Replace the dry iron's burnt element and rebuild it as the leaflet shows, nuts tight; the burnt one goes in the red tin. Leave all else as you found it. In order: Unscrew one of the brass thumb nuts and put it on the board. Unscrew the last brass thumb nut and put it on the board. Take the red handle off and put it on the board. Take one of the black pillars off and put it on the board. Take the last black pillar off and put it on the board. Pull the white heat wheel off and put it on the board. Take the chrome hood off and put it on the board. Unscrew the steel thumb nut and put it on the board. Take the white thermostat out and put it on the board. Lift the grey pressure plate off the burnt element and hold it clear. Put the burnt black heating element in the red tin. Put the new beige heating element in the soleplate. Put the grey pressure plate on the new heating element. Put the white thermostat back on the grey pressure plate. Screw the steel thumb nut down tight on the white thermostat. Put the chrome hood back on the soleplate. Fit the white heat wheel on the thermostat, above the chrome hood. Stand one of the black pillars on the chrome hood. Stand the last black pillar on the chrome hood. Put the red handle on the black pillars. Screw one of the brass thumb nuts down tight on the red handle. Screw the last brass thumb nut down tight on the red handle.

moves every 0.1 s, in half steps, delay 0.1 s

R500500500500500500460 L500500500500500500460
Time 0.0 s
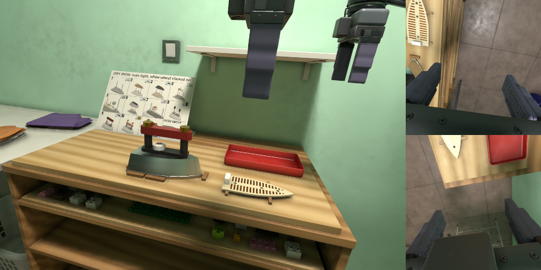C518 R583501373500600500524500597094e672459364 L521506323500600500476500403094e594450269

R500502500500510500460 L504502498500510500460
R500506500500524500460 L512502497500524500460
R500512502500548500500 L525506492500548500500
R500518504500574500460 L537508489500576500500
R500522502500592500465 L545512485500594500460
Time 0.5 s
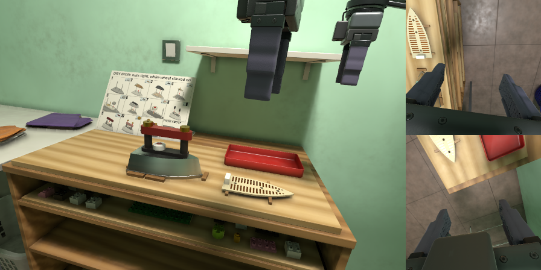C518 R583504373500600500557500582063e672459367 L526507321500600500443500418070e598453267

R502522502500600500500 L549512484500602500472
R500522502500602500500 L551512482500606500500
R500524504500602500500 L551512484500608498500
R500524504500602500500 L549512484498606498500
R500524504500602500500 L551512484500606500500
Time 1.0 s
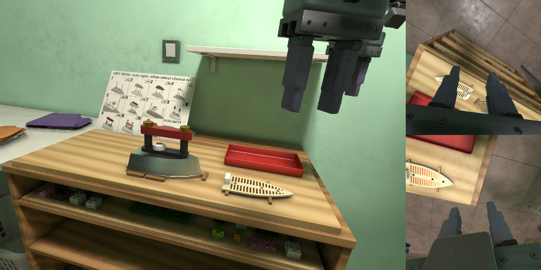C518 R583510374500600500600500509042e672459371 L539510317500600500400500495042e607457263

R500522504500600500500 L551512484500606500500
R500522502500596500500 L551512484500608500500
R500518502502578500500 L549510486500608500500
R500512500500554500500 L551512484500608498500
R500506502500528500500 L551514484498606498500
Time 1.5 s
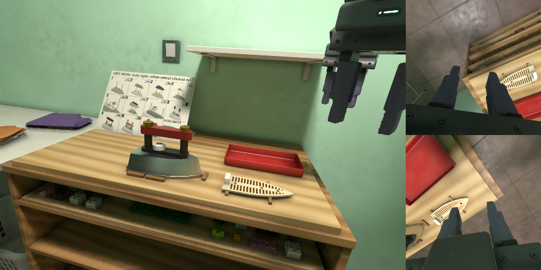C518 R583515375500600500573500431042e669460373 L553513312499600500445499583042e618459261

R500502500500510500500 L551512482500606500500e539504491
L549512484500604500500e542506477
L549512484500600500500e538506473
L537508489500580500500e530502478
L525506494500554500500e519502485
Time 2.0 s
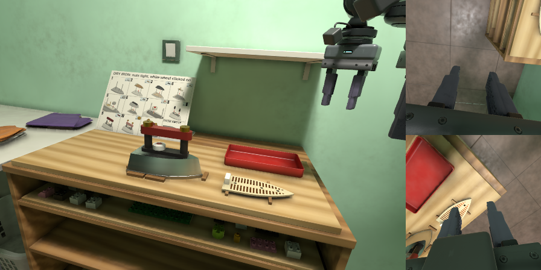C518 R583516375500600500566500425042e668460373 L566516308500600500538500593042e628460257

L512504497500530500500e511502491
Le504500496
hold
L500500500
hold
R500506500 L500506500
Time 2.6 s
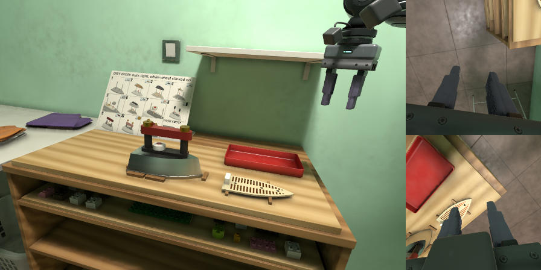C518 R583516375500600500567500425042e668460373 L569517307500600500555500584042e631460255

R500520500e500518500 L500518500e500518502
R500536500e502536502 L500534500e502536504
R502544500e502544500 L502546500e500544500
R500546500e500542496 L500548500e496542494
R500544500e500542498 L498542500e498542498
